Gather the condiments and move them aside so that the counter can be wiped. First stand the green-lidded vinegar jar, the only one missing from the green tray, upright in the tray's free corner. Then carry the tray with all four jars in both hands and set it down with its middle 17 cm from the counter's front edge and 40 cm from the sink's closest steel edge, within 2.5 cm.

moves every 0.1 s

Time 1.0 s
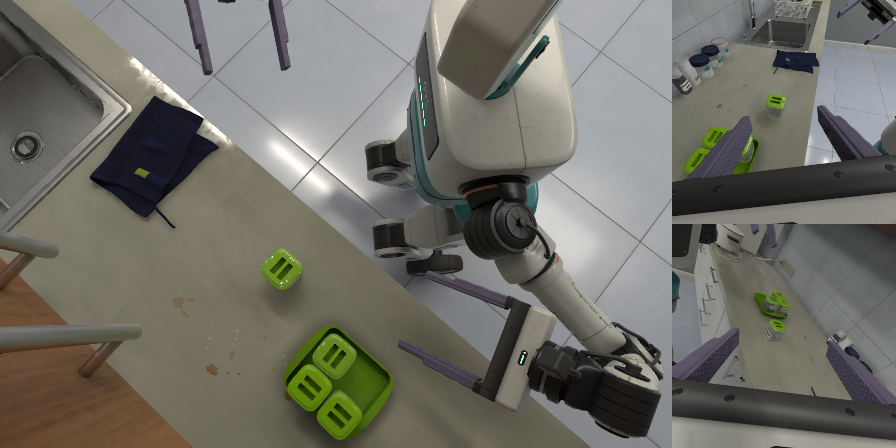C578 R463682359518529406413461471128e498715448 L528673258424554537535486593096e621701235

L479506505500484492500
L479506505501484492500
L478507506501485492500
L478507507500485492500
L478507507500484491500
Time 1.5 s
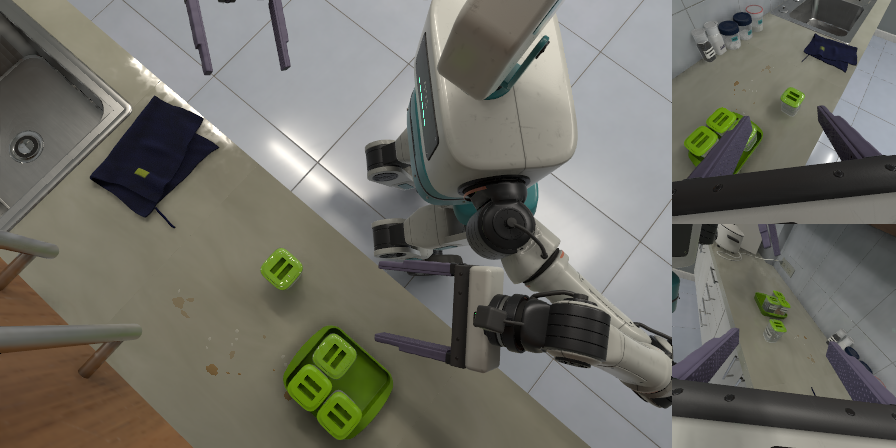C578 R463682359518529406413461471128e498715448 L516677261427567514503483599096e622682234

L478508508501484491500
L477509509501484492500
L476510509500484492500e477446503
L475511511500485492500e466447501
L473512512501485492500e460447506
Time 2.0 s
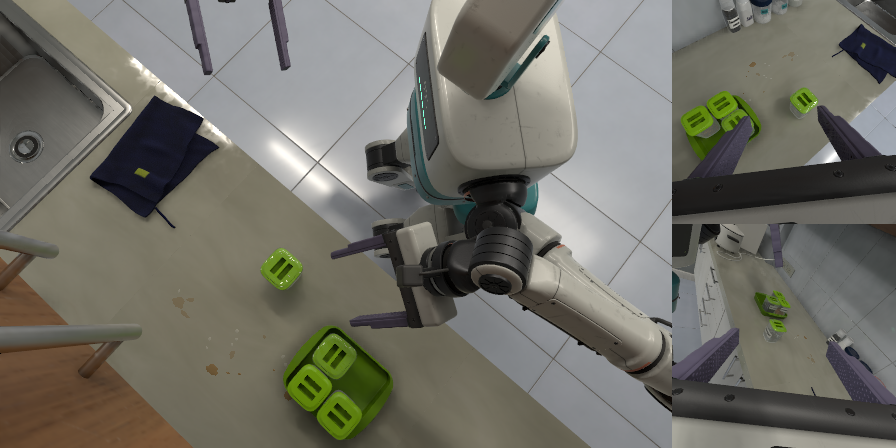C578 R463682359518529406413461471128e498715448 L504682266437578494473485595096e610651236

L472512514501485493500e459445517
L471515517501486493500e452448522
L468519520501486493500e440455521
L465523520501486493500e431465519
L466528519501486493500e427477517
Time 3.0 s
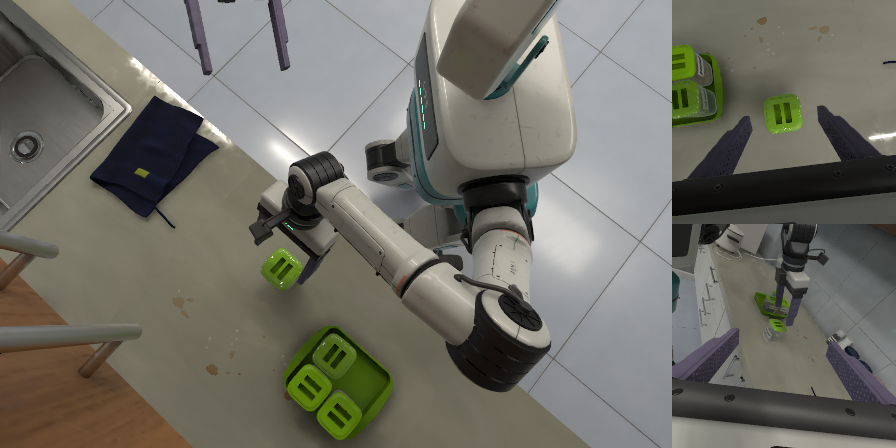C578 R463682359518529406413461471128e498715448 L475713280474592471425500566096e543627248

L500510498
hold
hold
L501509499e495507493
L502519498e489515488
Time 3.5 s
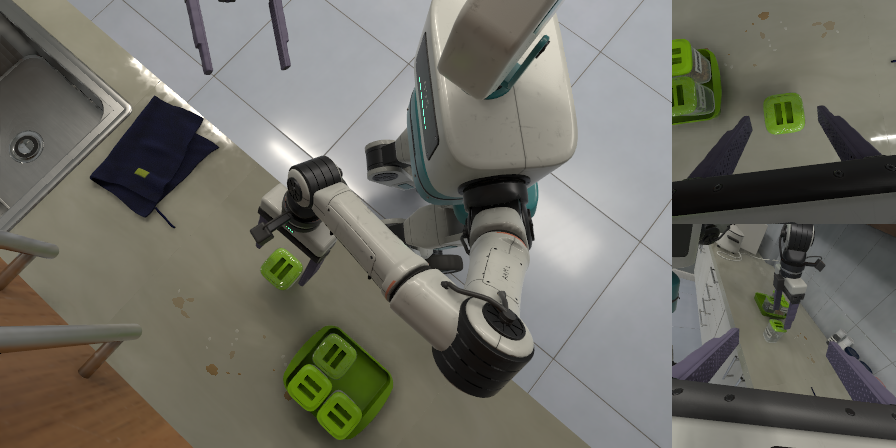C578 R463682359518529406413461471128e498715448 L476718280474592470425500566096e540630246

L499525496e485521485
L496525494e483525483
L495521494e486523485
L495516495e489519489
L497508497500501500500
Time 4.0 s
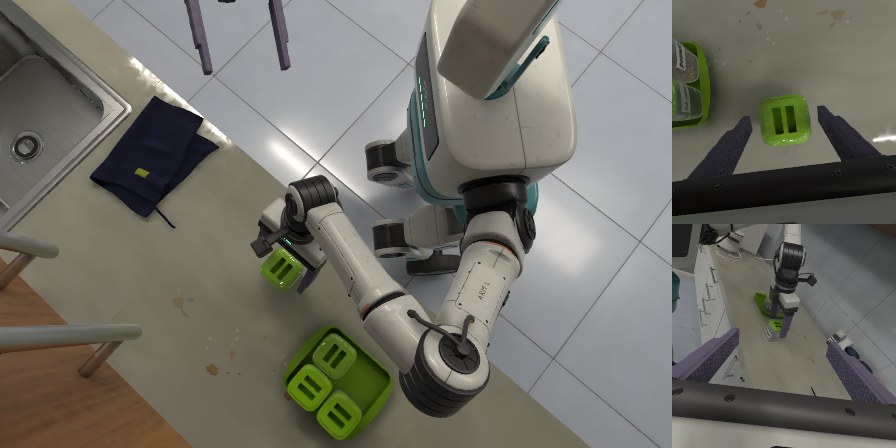C578 R463682359518529406413461471128e498715448 L474729277474592470425500566096e532642239

hold
hold
hold
L500500500500500500460
L500500500500500500460
L500500500500500500460
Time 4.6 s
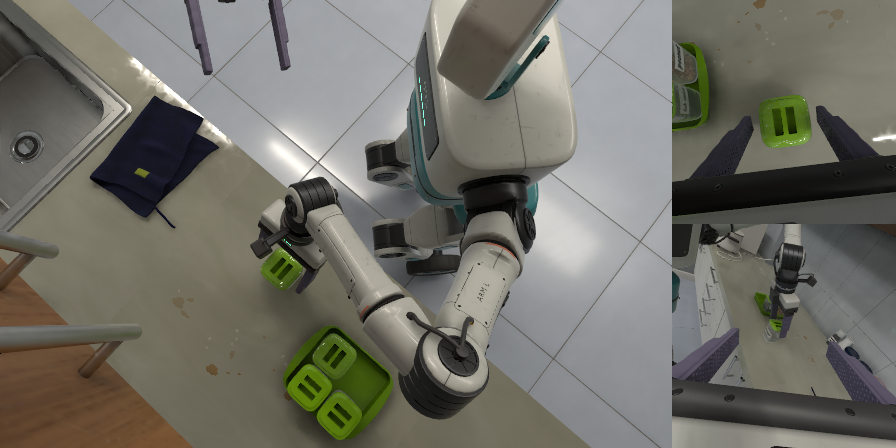C578 R463682359518529406413461471128e498715448 L474729277474592471425500566082e532643238

L500500500500500500460
L501500500500500500490
L501500500500500500490
L500499500500500500490
L502490498
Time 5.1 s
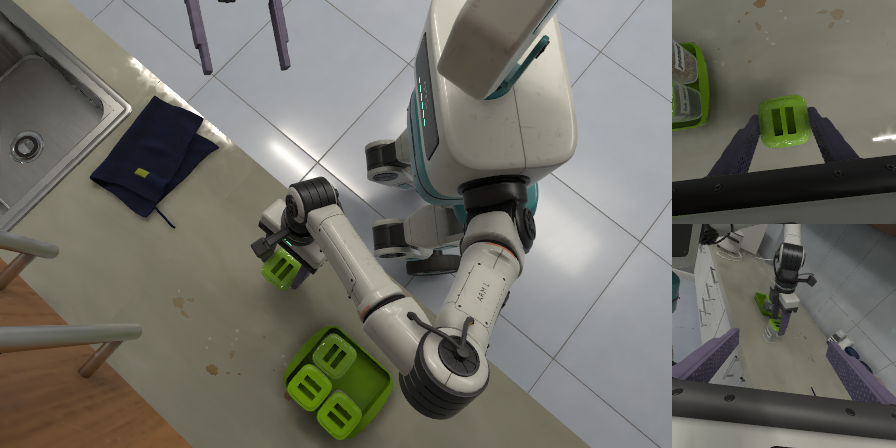C578 R463682359518529406413461471128e498715448 L474729277474592471425500566068e532643238

L504479494
L511469486
L517464477
L523465471e537511475
L526470467e537519474
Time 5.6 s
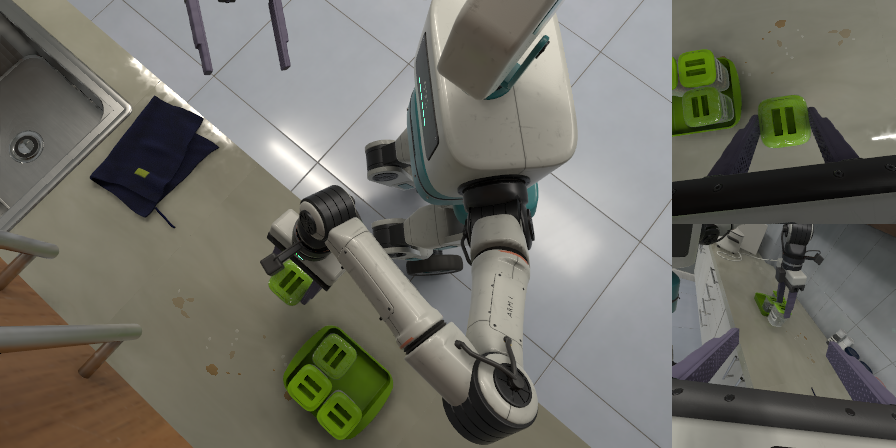C578 R463682359519529406413461471128e498715448 L480714269473592471425499567068e547644229

L528478462e537527473
L530485459e536536473
L532492458e533546475
L531498460499499499500
L521500473
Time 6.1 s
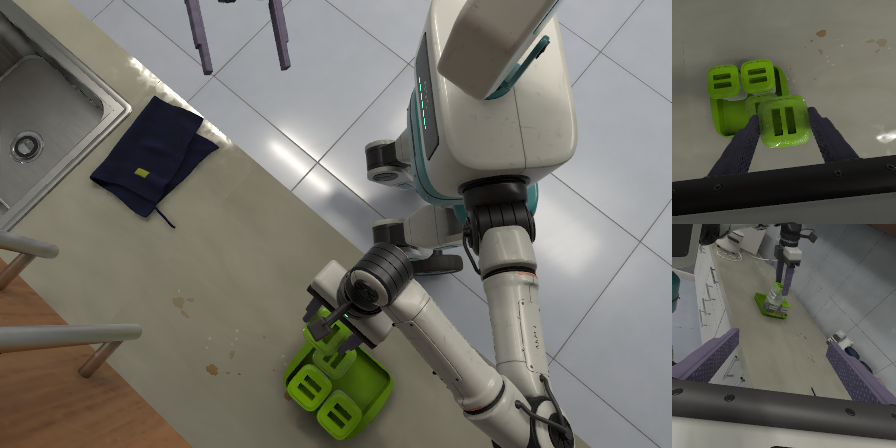C578 R463682359519529406413461471128e498715448 L498705246473592472425499567068e566667215

L510501487
L505500492
L505500493
L505500493
L505500494
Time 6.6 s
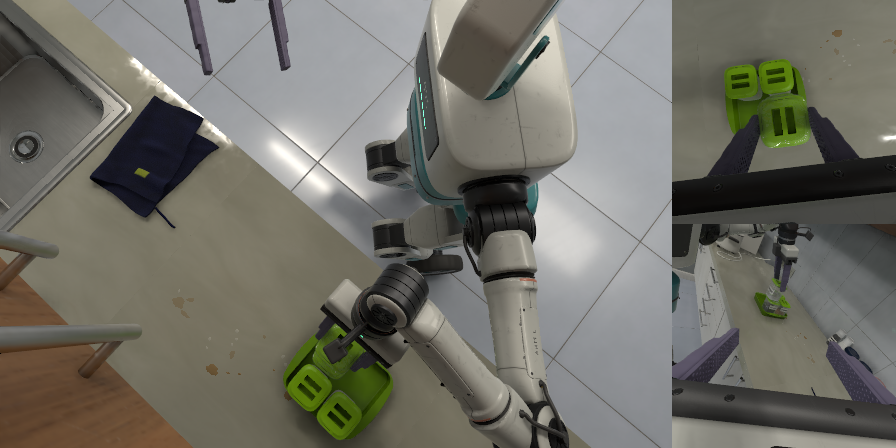C578 R463682359518529406413461471128e498715448 L502705241474592471425500566068e568675213

L505500493
L505499493e506506499
L505500493e509502500
L505500494e510501500
L505499494e509501500
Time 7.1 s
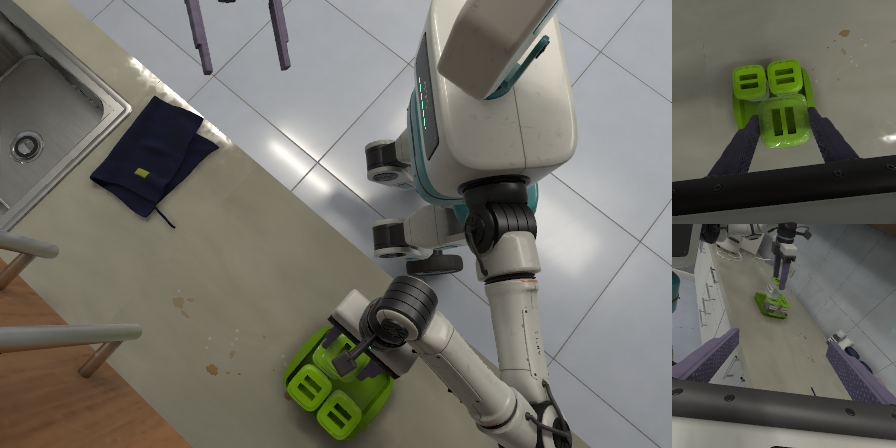C578 R463682359519529406413461471128e498715448 L505706237474592471425500566068e572679213

L505499493e509499501
L507500492e519492503
L511500486e542477509
L516501481e552474515
L517501479e548481517
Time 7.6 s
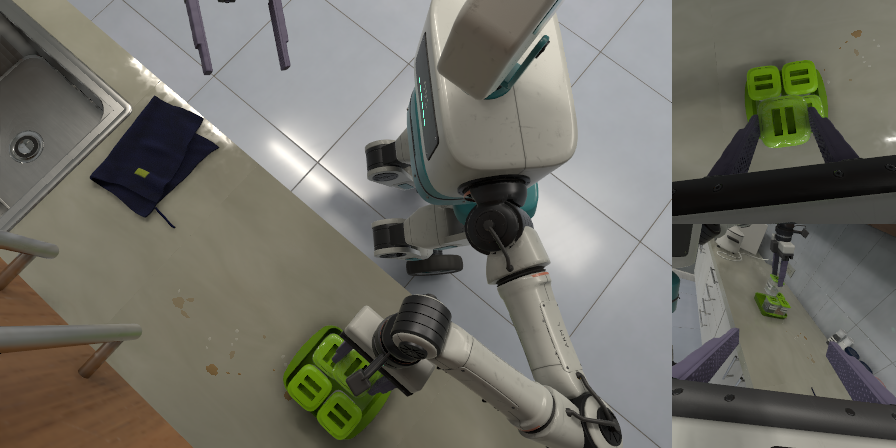C578 R463682359519529406413461471128e498715448 L510706231474592471425500566068e588671217

L516500480e537490515
L515500481
L511500486
hold
hold
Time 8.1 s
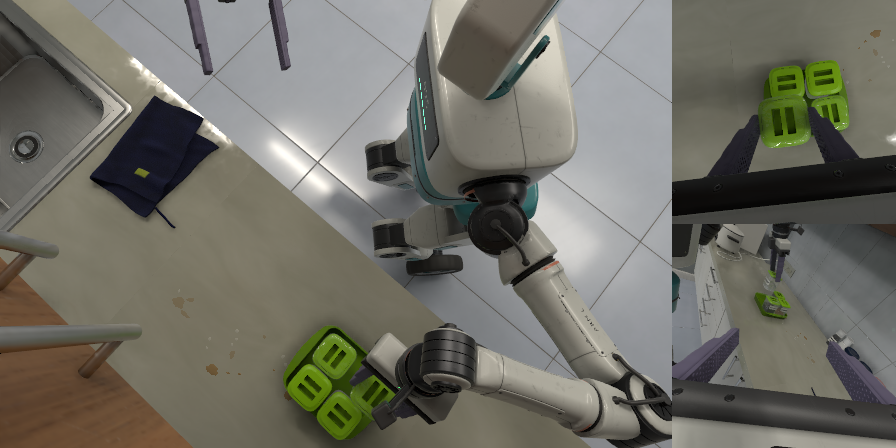C578 R463682359519529406413461471128e498715448 L516706222474592471425500566068e602669223

hold
hold
L499512501
L499526501
L500532500
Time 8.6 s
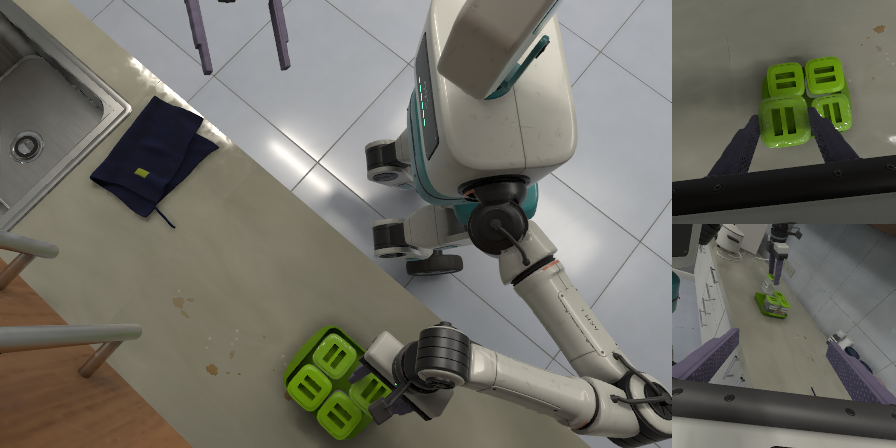C578 R463682359518529406413461471128e498715448 L516712223474592470425500566068e603669223

L500532501
L500527501
L500521500
L501516500
L501514501
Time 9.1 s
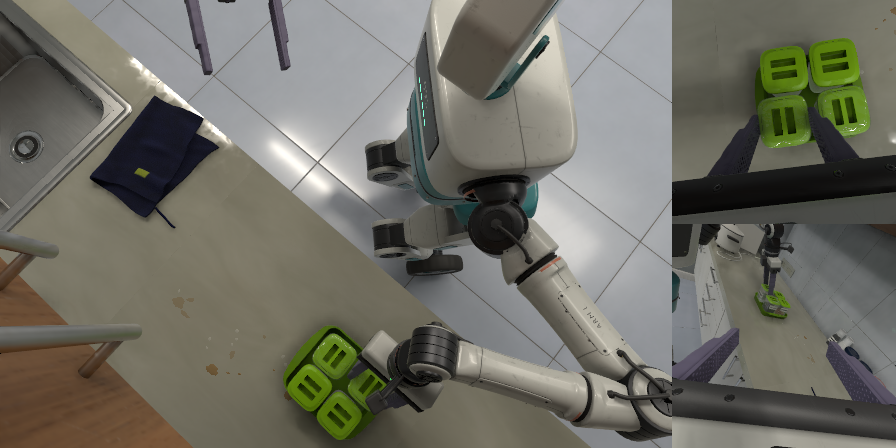C578 R463682359518529406413461471128e498715448 L516726223474592471425500566068e606668225

L500508500
hold
L500500500
hold
R500501499500500499460 L500501500500500500510
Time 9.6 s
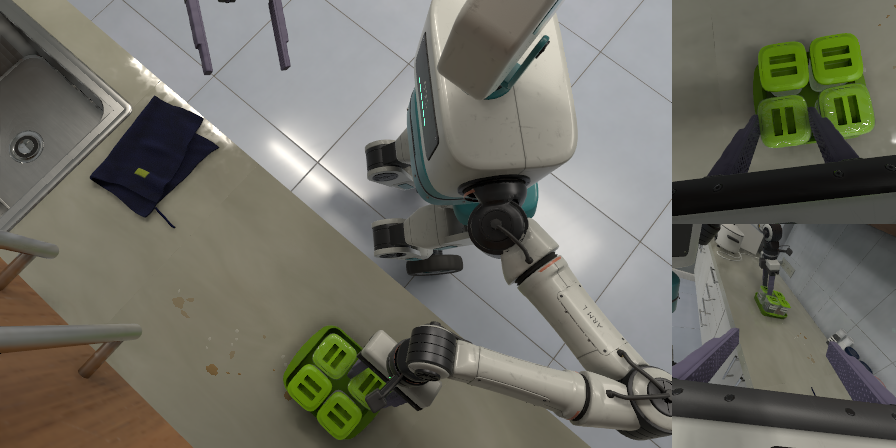C578 R463682359518529406413461471128e498715448 L516728223474592471425500566068e606668225

R503504491501502497460 L500500500500500500504
R505507480501504494460
R508511470502507490460
R510515463503509486460
R511517459502509485460
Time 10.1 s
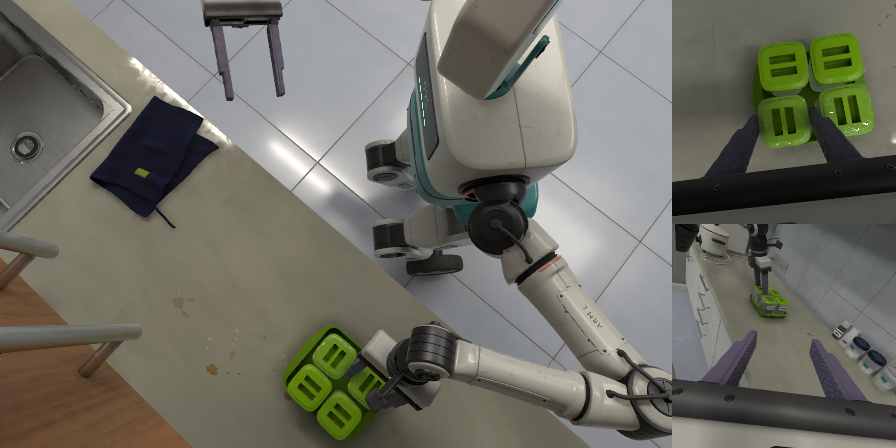C578 R466687346514530406405476479067e498718446 L516728223474592471425500566072e606668225

R511517457502509485460 L500499500
R512517456503510485475 L500491500
R512517457503510485500 L500482500
R512517457503510485500 L500475500
R511517457503510485500 L500470500e494503496
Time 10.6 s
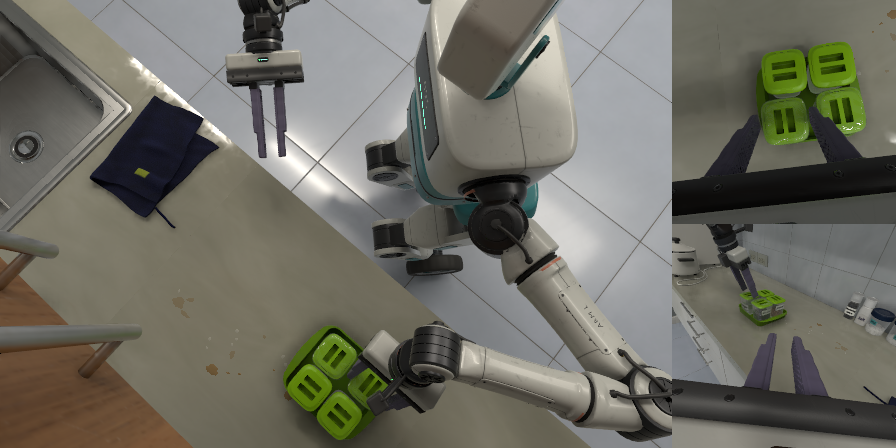C578 R473697322506533406400506496023e496721439 L516721223474592470425500566072e606668225

R511517457502510485500 L500469499e493503495
R512518457503510485500 L501470496502500501460e496501498
R512518457503510485500e493505467 L505476487506500503460e510504505
R512517457503510485500e495507463 L510484477510501505460
R512518457503510485500 L511493474513502507500
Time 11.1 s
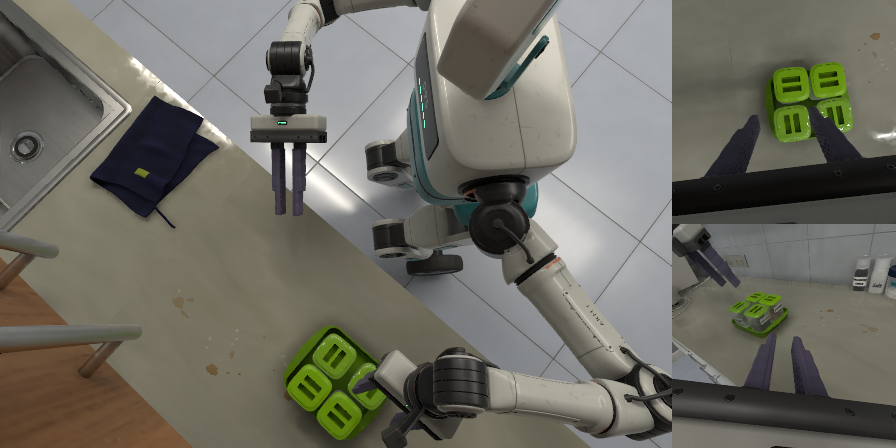C578 R479706300499537407406531513023e492723422 L517707219471593477425493566072e609671226

R511518457503510485500 L510501475513502508500
R511519457503510485500 L508511480513501507468
R511519458503510485500 L506519486513501507500
R510520459503510485500 L503525490514501508500
R510522461503510485500 L502530494514502508500
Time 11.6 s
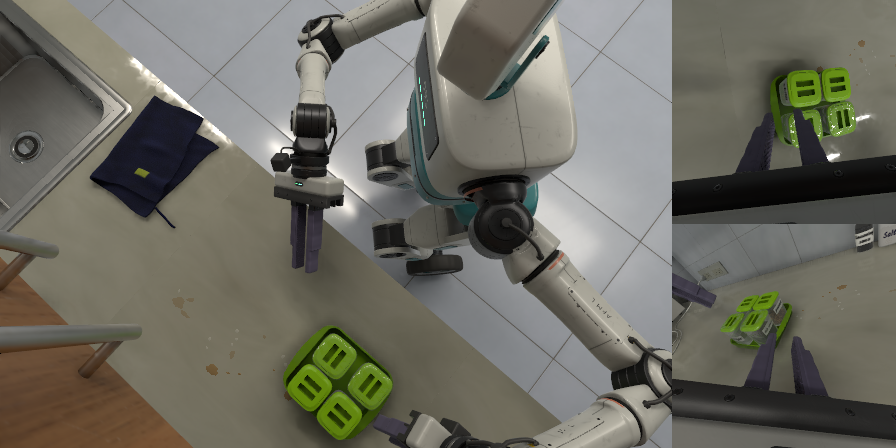C578 R486717274494544410425557533023e494726399 L522714207455589505432462562025e617679231

R508526464503510485500 L501532497513502507500e507518504
R505527469503509487500 L501531499511501506500e504519502
R502523478502507490500 L501524499508501505500
R500518487501505493500 L500516500506501503500
R499511494501503496500 L500509500503500501500
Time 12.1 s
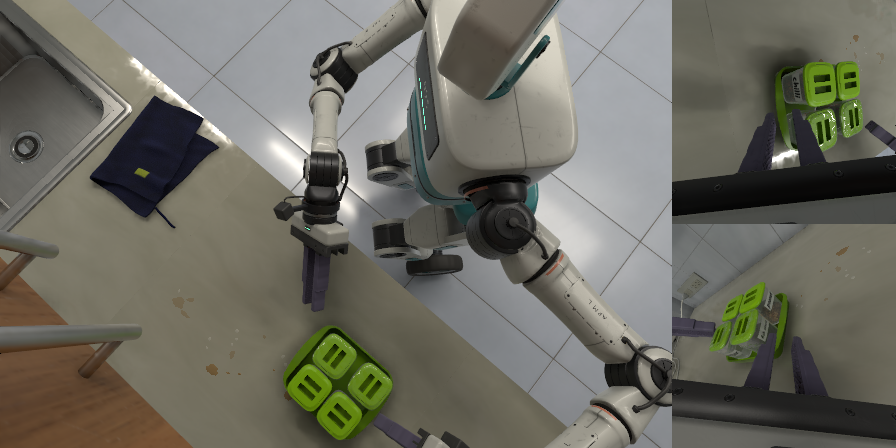C578 R489729260492549413444570545023e500730385 L522727206446581523438444555025e620687232

hold
R500500501500500500500
R499499501
hold
L500501500
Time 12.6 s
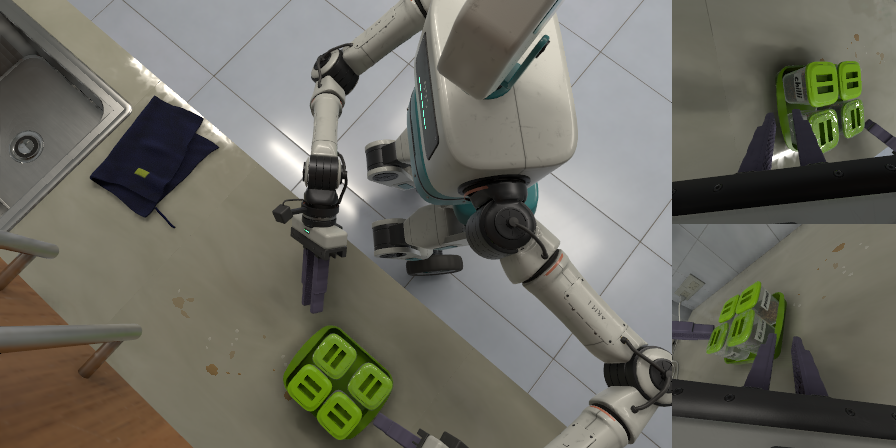C578 R489730259491550414447571546023e500730384 L522729206446581524438443554025e620688232

L496507502
L492515504
L491518504
L491517503
L492514503
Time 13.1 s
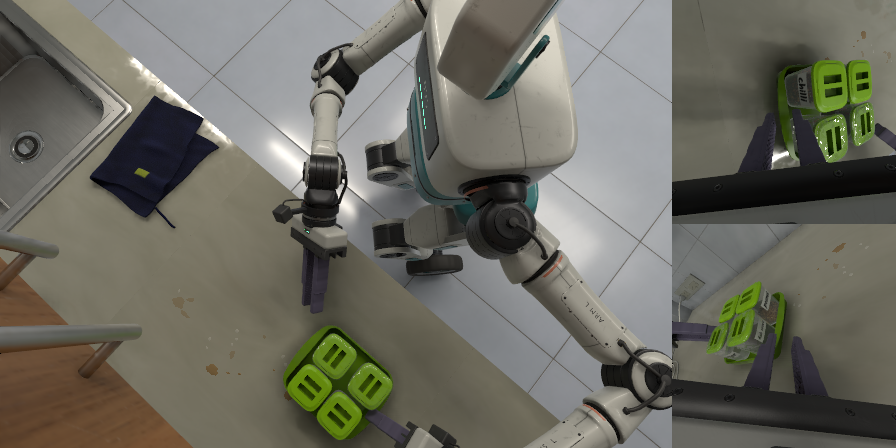C578 R489730259491550414447571546023e500730384 L519736208446581524438443554025e619688231

L493511504
L496506503
hold
hold
L500500500500500500475
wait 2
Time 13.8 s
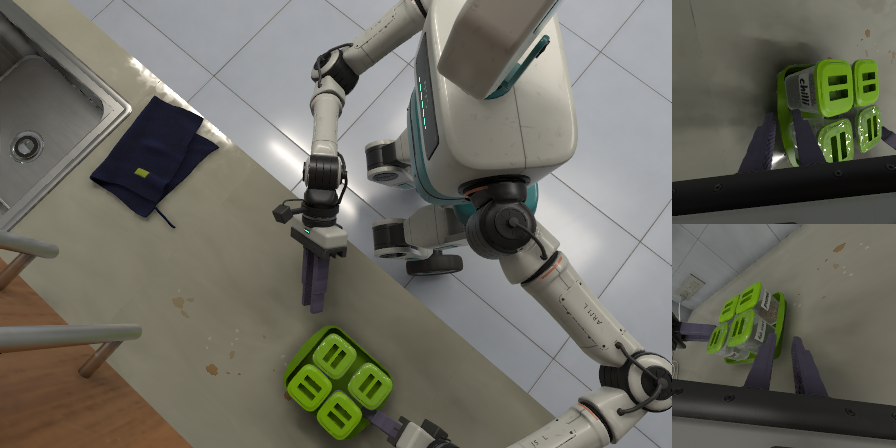C578 R489730259491550414447571546023e500730384 L517739209446581524438443554025e618688230

hold
hold
hold
hold
L500500507
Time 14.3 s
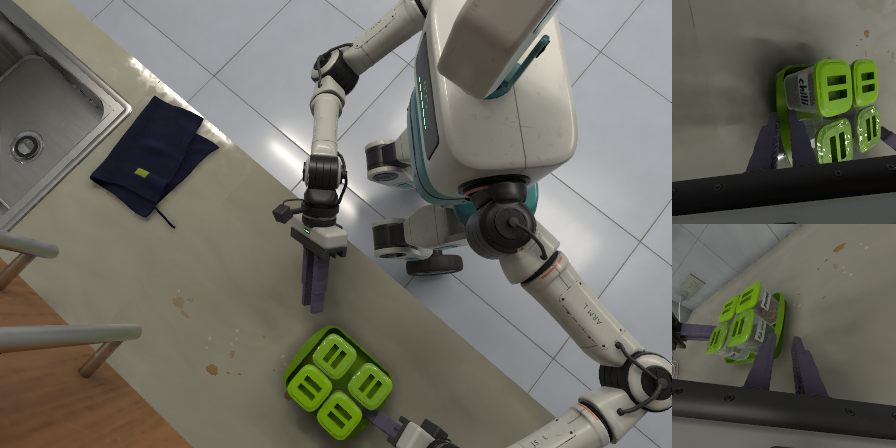C578 R489730259491550414447571546023e500730384 L516739209446581524439443554015e618688230

L499500515e505501504
L498500519500500500500e504501504
R500500500 L498500516e503500503
L499500510e501499501
Le501501501
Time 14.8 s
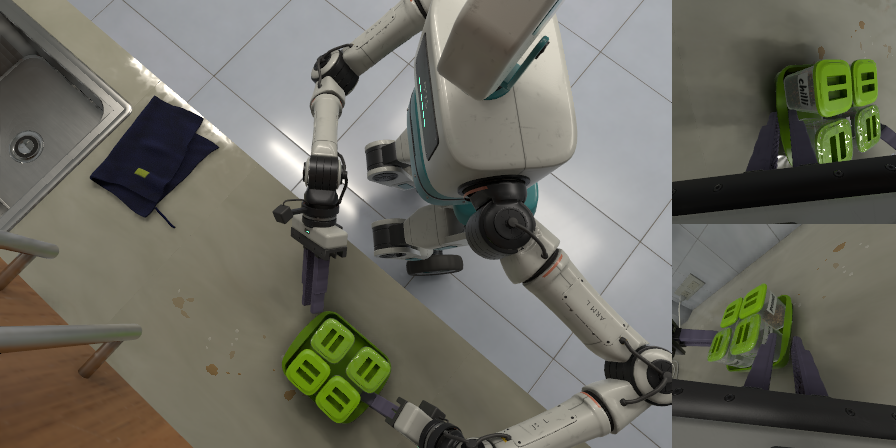C578 R489731259491550414447571546023e500730384 L516739217446581524438443554015e620688233

hold
hold
hold
Re491490505
Re482479510
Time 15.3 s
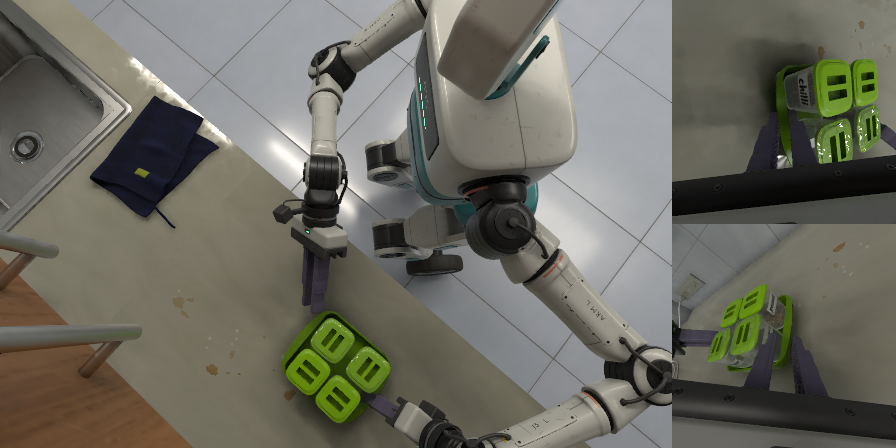C578 R489731259491550414447571546023e499728385 L516739217446580524438442554015e620689233

Re481474511
Re483474510
Re484472509
R500502498e488475505
R499507492e496487497
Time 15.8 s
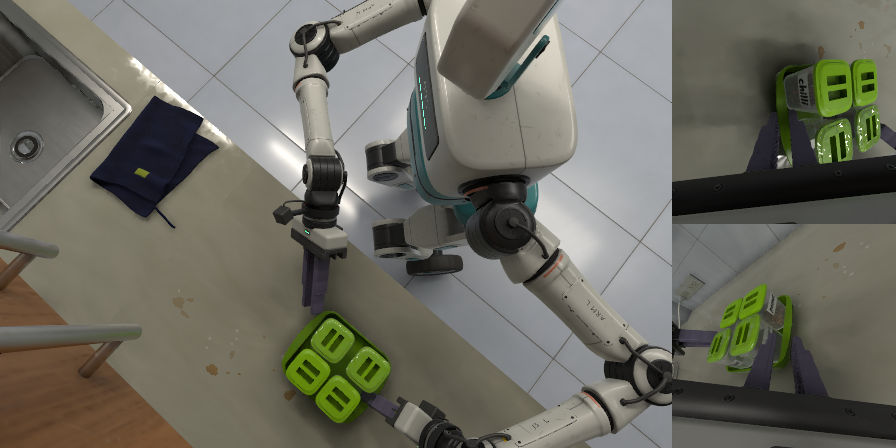C578 R489731258491550414446571546023e490714390 L516739217445580524438442554015e621689233

R499511487
R499512485500499500500
R499511485
R499509487
R499506490
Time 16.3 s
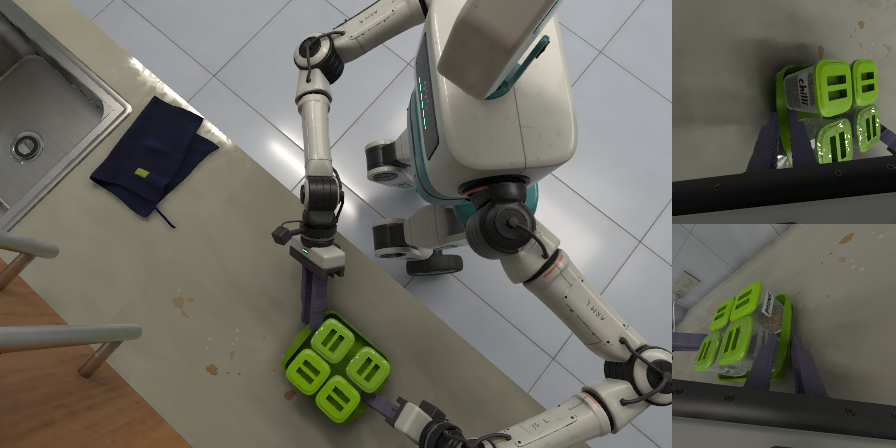C578 R488737250492550414446571546023e492714383 L516739217445580524438442554015e621689233

R500503495
R500501499
hold
hold
R500500500500500500477
